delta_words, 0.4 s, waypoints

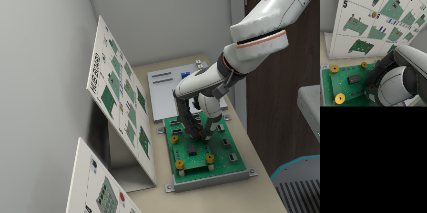R 16 501 594, -1 100 -1, -78 0 63, 6, tips 25 52 176, 33 76 177, 8 82 178, -14 61 80, -31 60 72. Camera 561, -10 57 82, 99 17 0

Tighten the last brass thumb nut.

R right 1 away 1 tipaway 0 open 4t492497500i500503500m500502500r500500500l501500500
